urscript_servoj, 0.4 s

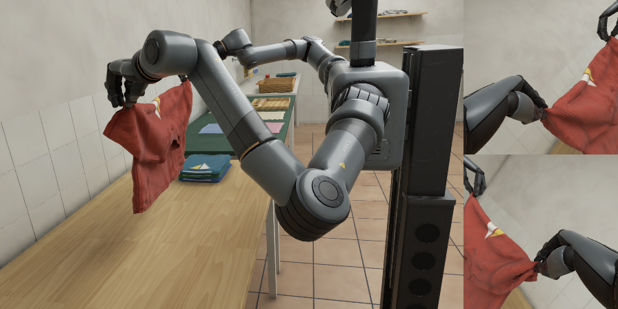R joints 89 93 -71 132 55 -31 61, 589 -102 465, 48 30 -83, 71 43 56, 0, tips 16 41 124, 24 55 125, 6 53 125, -13 47 121. L joints 23 68 15 122 79 -61 10, 586 282 465, 49 -28 -83, -72 40 -56, 0, tips 15 -41 124, 24 -52 125, 6 -52 125, -13 -48 121. Torso joints 667. Base. Camera 175 971 586, 24 -91 -33, -97 -23 -7
servoj([1.5482, 1.6209, -1.2463, 2.2992, 0.9568, -0.5475, 1.0599]) # right
rq_move(255) # right
set_thumb([0.016, 0.041, 0.124]) # right
set_index([0.024, 0.055, 0.125]) # right
set_middle([0.006, 0.053, 0.125]) # right
set_ring([-0.013, 0.047, 0.121]) # right
servoj([0.3939, 1.1800, 0.2571, 2.1302, 1.3809, -1.0636, 0.1748]) # left
rq_move(255) # left
set_thumb([0.015, -0.041, 0.124]) # left
set_index([0.024, -0.052, 0.125]) # left
set_middle([0.006, -0.052, 0.125]) # left
set_ring([-0.013, -0.048, 0.121]) # left
set_torso([0.667])
set_base([0.000, 0.000, 0.0000])

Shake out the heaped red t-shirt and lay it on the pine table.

servoj([1.5462, 1.6131, -1.2488, 2.2901, 0.9537, -0.5459, 1.0582]) # right
set_thumb([0.022, 0.077, 0.104]) # right
set_index([0.022, 0.034, 0.115]) # right
set_middle([0.006, 0.040, 0.118]) # right
set_ring([-0.012, 0.048, 0.120]) # right
servoj([0.4006, 1.1801, 0.2452, 2.1235, 1.3767, -1.0591, 0.1740]) # left
set_thumb([0.022, -0.079, 0.104]) # left
set_index([0.022, -0.028, 0.114]) # left
set_middle([0.006, -0.041, 0.118]) # left
set_ring([-0.012, -0.048, 0.121]) # left
set_base([-0.094, 0.000, 0.0006])
